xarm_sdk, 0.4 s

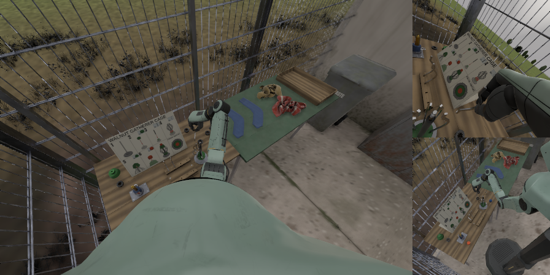R 679 3 219, 4 12 -99, 43 90 12, 0, tips 19 47 148, 23 64 150, 8 54 76, -14 51 67. Base. Camera 101 -7 979, 55 -6 -83, -10 -99 0
arm.set_servo_cartesian([679.2, 3.4, 218.9, 173.0, -0.9, 154.5])
arm.set_gripper_position(0)
arm.move_thumb(19.3, 46.8, 148.0)
arm.move_index(22.6, 64.1, 149.9)
arm.move_middle(7.8, 54.0, 75.9)
arm.move_ring(-13.8, 51.5, 67.2)
base.move(0.0, 0.0, 0.0)

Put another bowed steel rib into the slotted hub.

arm.set_servo_cartesian([654.8, -53.0, 197.8, 173.5, -0.4, 140.3])
arm.move_thumb(21.3, 60.2, 143.5)
arm.move_index(25.1, 50.9, 144.6)
arm.move_middle(7.8, 53.2, 76.3)
arm.move_ring(-13.7, 51.6, 66.8)
